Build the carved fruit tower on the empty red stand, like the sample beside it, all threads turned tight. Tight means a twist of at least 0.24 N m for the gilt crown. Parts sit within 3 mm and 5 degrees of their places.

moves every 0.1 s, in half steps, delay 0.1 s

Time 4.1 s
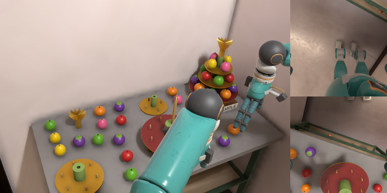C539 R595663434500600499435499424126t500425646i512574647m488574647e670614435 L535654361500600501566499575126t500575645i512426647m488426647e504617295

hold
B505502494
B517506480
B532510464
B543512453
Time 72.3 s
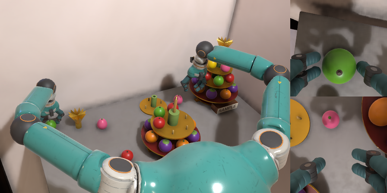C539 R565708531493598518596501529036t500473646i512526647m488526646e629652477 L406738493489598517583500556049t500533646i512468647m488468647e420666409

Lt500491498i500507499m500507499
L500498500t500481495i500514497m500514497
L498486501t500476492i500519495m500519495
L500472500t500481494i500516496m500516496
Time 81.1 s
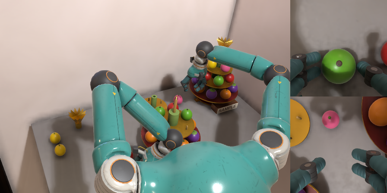C539 R565708531493598518596501529036t500473646i512526647m488526646e629652477 L501739430444583501501500600048t500533646i512468647m488468647e475648446

Lt500491498i500507499m500507499
L500498500t500482495i500514497m500514497
L500488500t500480494i500515496m500516496
L501476502t500484495i500513496m500514496e500476493
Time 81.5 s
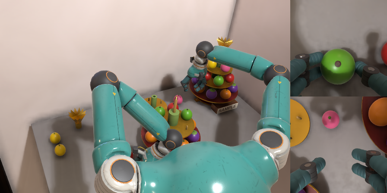C539 R565708531493598518596501529036t500473646i512526647m488526646e629652477 L501738430444583501501500600041t500529645i512472647m488471647e475648446

L506462505500504500500t500486496i500512497m500512497
L515454513500508500500t500488497i500509498m500510498
L531448524500512500500t500489497i500508498m500509498
L544442534500514500500t500490498
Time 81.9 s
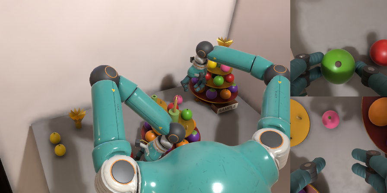C539 R565708531493598518596501529036t500473646i512526647m488526646e629652477 L504730432444583503506500600041t500529645i512472647m488471647e475641444

L553438543500518500500t500491498i500507498m500508498
L559438548500520500500
L563438550500520500500i500507499
L563438550500520500500
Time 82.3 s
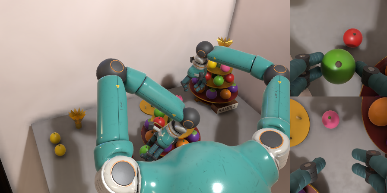C539 R565708531493598518596501529036t500473646i512526647m488526646e629652477 L516716442445583511519500598042t500530645i512472646m488471647e481634442

L563438550500520500500t500490498
L563438550501520502500
L562440548501518502500e546476488
L558444546502518499500e540478487
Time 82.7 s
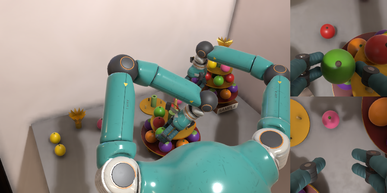C539 R565708531493598518596501529036t500473646i512526647m488526646e629652477 L530702453447583519534500594042t500530645i512472647m488471647e489629440

L549452541502516499500
L537464532500512500500t500492498i500506498m500507498
L521480517500508500500
Li500506499m500507499
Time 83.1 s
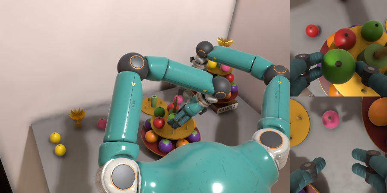C539 R565708531493598518596501529036t500473646i512526647m488526646e629652477 L540693461449583524543500590042t500530645i512472647m488471646e497626438

Lt500490498i500507499m500508499
Lt500488497i500508498m500509498
L500504500t500489497
L500522500
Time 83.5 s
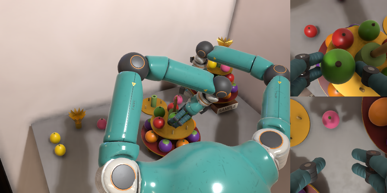C539 R565708531493598518596501529036t500473646i512526647m488526646e629652477 L540692461450583525544500590041t500530645i512472647m488471647e498625438

L500544500t500490498i500507499m500508499
L500552500
L500550500t500493499i500505499m500506499
L500540500t500498499i500502499m500502499
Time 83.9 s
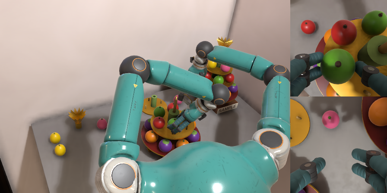C539 R565708531493598518596501529036t500473646i512526647m488526646e629652477 L540701461449583525544500590042t500530645i512472647m488471647e499629440

L500526500t500501500i500499500m500499500
L500514500t500502500i500498500m500498500
Lt500503500i500497500m500497500
Lt500504500i500496500m500496500
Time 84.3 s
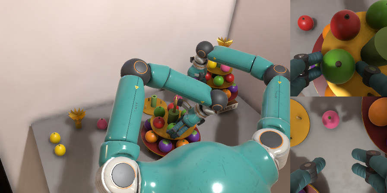C539 R565708531493598518596501529036t500473646i512526647m488526646e629652477 L540707461449583525544500590046t500532646i512470647m488469647e499633442

L500498500t500504500i500495500m500495500
L500488500t500503500i500496500m500497500
L500474500
L498458494499498496500
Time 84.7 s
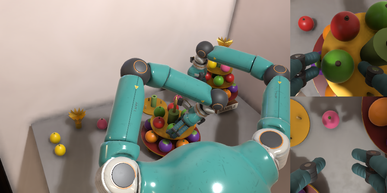C539 R565708531493598518596501529036t500473646i512526647m488526646e629652477 L540704461450583525544500590054t500536645i512465647m488465647e499631441

L495446486496498491500t500502500i500497500m500498500
L483442471493498485500
L466450455491496482500i500498500
L441488462489496478500
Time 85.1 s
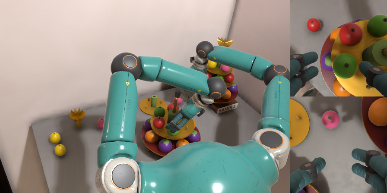C539 R565708531493598518596501529036t500473646i512526647m488526646e629652477 L538693456457588521543499590058t500538645i512463647m488463647e492626439

L420530478489496476500e377520491
L410556491489496476500e371536485
L412564497489496476500
L417568500489496476500
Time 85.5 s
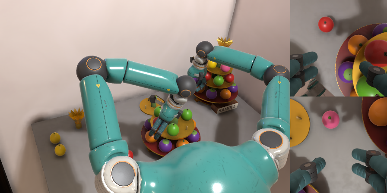C539 R565709532493598518596501529036t500473646i512526647m488526646e629652477 L521700452473595513540499592058t500538645i512463647m488463647e467629436

L420568503489496476500
L421568505489496476500
L422566504490496477500
L435556504493496480500
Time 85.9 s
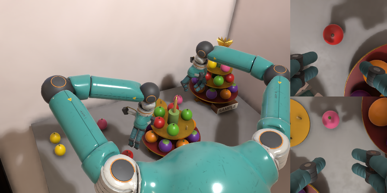C539 R565708531493598518596501529036t500473646i512526647m488526646e629652477 L503715453491600504537499593058t500538645i512463647m488463647e441643428

L452542504493498485500e453526458
L474524502e473510475
L493508500500500497500
hold
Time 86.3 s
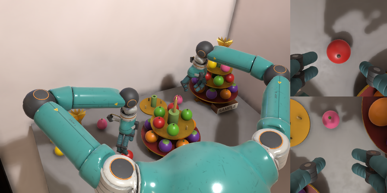C539 R565708531493598518596501529036t500473646i512526647m488526646e629652477 L495723453501600501536499593058t500538645i512463647m488463647e429650419

hold
R477506503503496500500 L500522500
R453512508507490502500 L500546500
R431518512508486504500 L500556500
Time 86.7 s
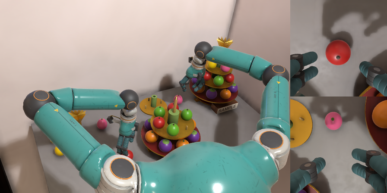C539 R561709532492598520595501531036t500473646i512526647m488526646e628653477 L495727453501600501536499593058t500538645i512463647m488463647e429651419

R417520516511484504500 L500552500t500496500i500504500m500504500
R409524516511482504500 L502542499t500495500i500505500m500505500
R408524515512480506500 L500530500t500495500i500505500m500505500
R408524515513480508500 L500516500t500495500i500505500m500505500
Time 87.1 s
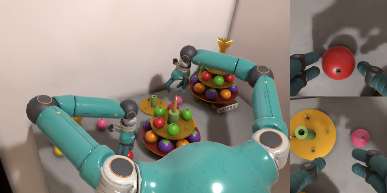C539 R543714536486596526590502543036t500473646i512526647m488526646e616656481 L495737453500600501536499593051t500534646i512466647m488466647e430657421

R414522515512482506500 Lt500495500i500505500m500505500
R428518512509484506500 Lt500495499m500504499
R446514508506488505500 L500496500t500485496i500511497m500511497
R471508505 L500488500t500476492i500518495m500518495
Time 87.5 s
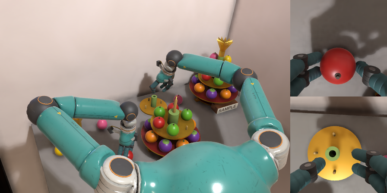C539 R525718539478593530584501555036t500473646i512526647m488526646e603661483 L495738453500600501536499593044t500531645i512470647m488470647e430658422

R491502502501498502500 L500476500i500518495m500518495
L503460500500496500500e501474494
L507446500498492501500t500480494i500516496m500516496e506462498
L523436497498486501500t500482495i500515497m500515497
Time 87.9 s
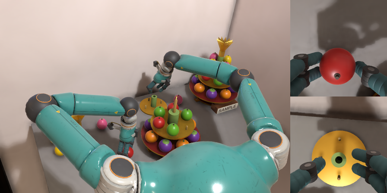C539 R523719539477592531583502556037t500473646i512526647m488526646e601662483 L495731453500600501534499594042t500529645i512470646m488471646e430655421

L542432496500480500500i500514497
L558430494500476500500t500483495m500514497
R500500500 L570430492500474500500t500484496i500513497m500513497
L577432492500474500500
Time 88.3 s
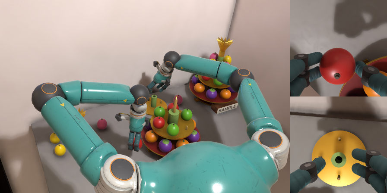C539 R523719539477592531583502556037t500473646i512526647m488526646e601662483 L505716452500600501519499598042t500529645i512470646m488471646e435647424

L578434493500474500500t500485496
L581438494499474498500i500512497m500512497e567452529
L582440495499472498500
L583442500500472500500t500486496
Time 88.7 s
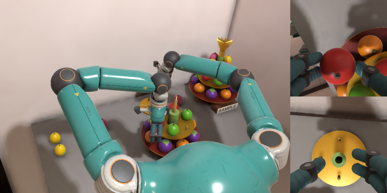C539 R523719539477592531583502556037t500473646i512526647m488526646e601662483 L523702450500600501499499600042t500530645i512470646m488471646e448637431

L584446509500474500500
L585454523500474500500
L583464537500474500500
L572482555499474498500
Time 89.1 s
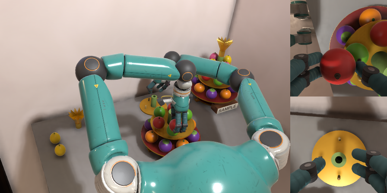C539 R523719539477592531583502556037t500473646i512526647m488526646e601662483 L542691453500600500478500598042t500530645i512470646m488471646e466629436

L559500568500476500500
L540512565502480499500
L524514555502484499500
L509512531502490499500
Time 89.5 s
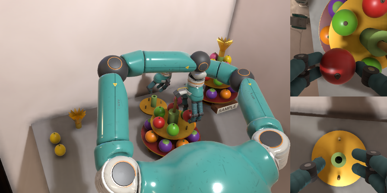C539 R523719539477592531583502556037t500473646i512526647m488526646e601662483 L554691466500600500462500592042t500530645i512470646m488471646e482630440

hold
L498500501
hold
R500504500 L500502500
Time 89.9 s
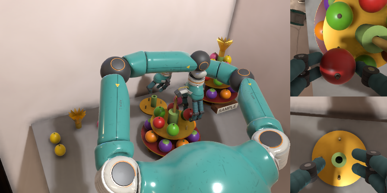C539 R523719539477592531583502556037t500473646i512526647m488526646e601662483 L554692469500600500459500591042t500530645i512470646m488471646e484631441

R500522500 L500520500
R500542500 L500542500
R500550500 L500552500
R500548500t500504500i500495500m500496500 L500550500t500489497i500509498m500509498e503516508
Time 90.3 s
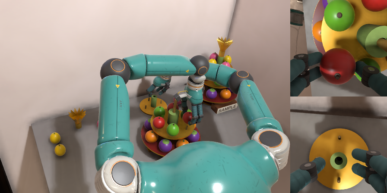C539 R523725539477592531583502556037t500473646i512526647m488526646e600664483 L554698469500600500459500591042t500530645i512470646m488471646e484634442

R500538500t500512500i500488500m500488500 L500538500t500496499i500503499m500503499
R500526500t500508498i500494498m500495499 L500526500t500501500i500499500m500499500
R500512500t500501500i500497500m500498500 L500514500t500502500i500498500m500498500
Rt500502500i500498500m500499500 Lt500503500i500497500m500497500
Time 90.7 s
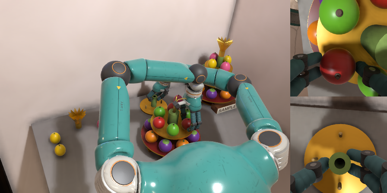C539 R523732539477592531583502556022t500480645i512519646m488519646e600669483 L554706469500600501459500591045t500532645i512469646m488469646e484637444

R500502500t500515495i500488497m500489497 Lt500504500i500496500m500496500
Rt500527488i500479492m500480493 L500498500t500504500i500496500m500496500
Rt500531483i500475488m500476489 L500488500
R500498500t500529484m500478490 L500474500
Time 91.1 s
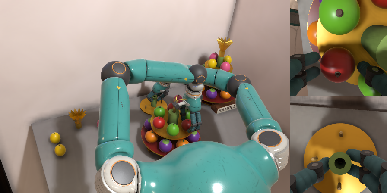C539 R523733539477592531583502556018t500483645i512518647m488517646e600669483 L554706469500600500459500591053t500536645i512465646m488466646e484637444

R500488500i500475489 L500458500500502500500
R500474500t500528485 L499444498
R502458496e509472498 L493428490500504500500
R503446488e512462499 L487418480500508500500
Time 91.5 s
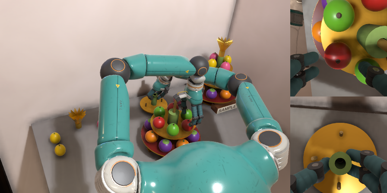C539 R523729539477592531583502556017t500483644i512518646m488516646e600668483 L554695468501600500460500592055t500536645i512465646m488465646e484633442

R506432478500502500500 L476420458500510500500
R509422468 L461432442500510500500
R509412463500502500500 L443454435500510500500
R511410459500502500500 L427478440498510501500
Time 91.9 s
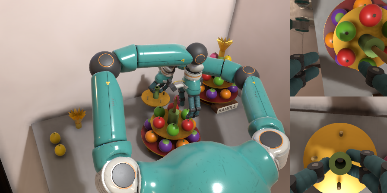C539 R525713534477592531583502555017t500483644i512518646m488516646e604659482 L547679458501600501467499594055t500536645i512465646m488465646e477625436

R512408456500502500500 L413502455498510501500
R512408456 L404518473498510501500
R510406454499502498500 L401528485498510501500e409522463
R512408456499504498500 L401534492498510501500e414526460
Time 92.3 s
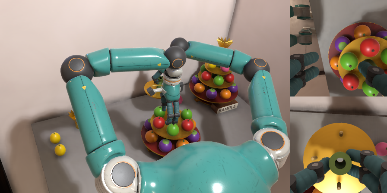C539 R527693524478592532584502554017t500483644i512518646m488516646e610648480 L527680450501600501475499597055t500536645i512465646m488465646e457625429

R512408456 L402538500500510500500e418536459
R513410455500502500500 L402540504500510500500e423538455
R512410456 L402540507498510501500e431536452
R510412457499502498500 L405542507498510501500e440534450
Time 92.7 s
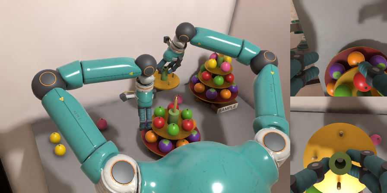C539 R530673514478592533585501553017t500483644i512518646m488516646e612638476 L505688450501600501482499598055t500536645i512465646m488465646e439632420

R509428463 L405544507500510500500
R507444472 L403542508501510502500
R505470486 L402540507501510502500
L405542507500510500500
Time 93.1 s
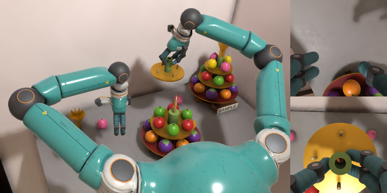C539 R532658506479592533585501552017t500483644i512518646m488516646e613630473 L484698452501600501490499599055t500536645i512465646m488465646e425640408

L405542507500510500500
L405542507500508503500
L405542507501510502500e480516455
L403542508501510502500e483510455
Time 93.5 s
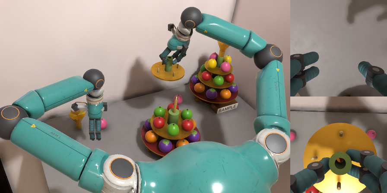C539 R532658506479592532585501552017t500483644i512518646m488516646e613630472 L462707454500600500497500600055t500536645i512465646m488465646e417647396

L402540507501510502500
L404542506500510500500
L406542506500510500500
L409540506500510500500
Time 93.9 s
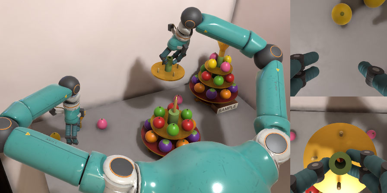C539 R532658506479592532585501552017t500483644i512518646m488516646e613630472 L441717456501600501505499600055t500536645i512465646m488465646e414650387

L424532505501508502500
L442524504501506502500
L470512503
L491504502
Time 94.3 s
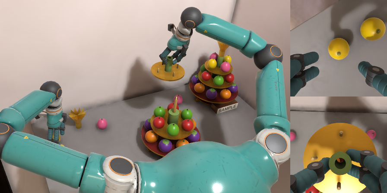C539 R532658506479592532585501552017t500483644i512518646m488516646e613630472 L426723457501600501510499599055t500536645i512465646m488465646e413652384

hold
hold
hold
hold
R505500474
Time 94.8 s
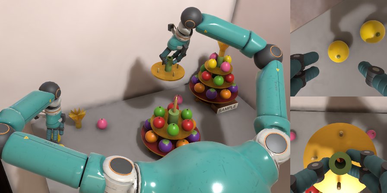C539 R532658506479592532585501552017t500483644i512518646m488516646e613630472 L425723457500600501510499599055t500536645i512465646m488465646e413653384

R513500445
R522500423500498500500e535486486
R525504413e535484483
R523506417499498498500
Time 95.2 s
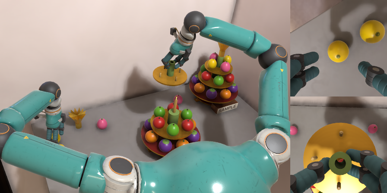C539 R534658496479592532585501553017t500483644i512518646m488516646e617628471 L425723457500600501510499599055t500536645i512465646m488465646e413653384

R518510431
R513510445499498498500
R512514456
R508518471
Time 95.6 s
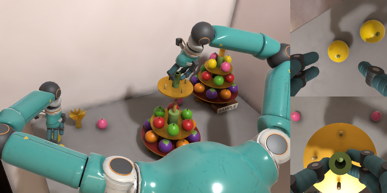C539 R539661479480592532584500554017t500483644i512518646m488516646e623626468 L425723457500600501510499599055t500536645i512465646m488465646e413653384

R505522484497498500500
R501526492
R499526498
R500526500
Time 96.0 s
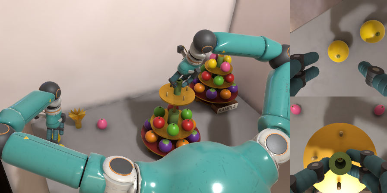C539 R540665476480593531584500555017t500483644i512518646m488516646e624628469 L425723457500600501510499599055t500536645i512465646m488465646e413653384

R500528500
R500534500e507506502
R500542500
R500550500
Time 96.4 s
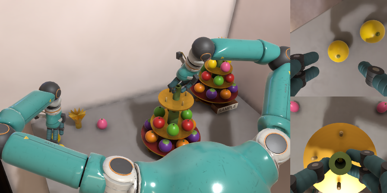C539 R540672476480593531584500555017t500483644i512518646m488516646e624630470 L425723457500600501510499599055t500536645i512465646m488465646e413653384

R500556500
R500546500
R500532500
R500518500
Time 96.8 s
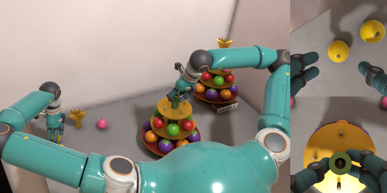C539 R540683476480593531584500554017t500483644i512518646m488516646e625634472 L425723457500600501510499599055t500536645i512465646m488465646e413653384

hold
hold
hold
R500502500t500514494i500486495m500489496 L500524500
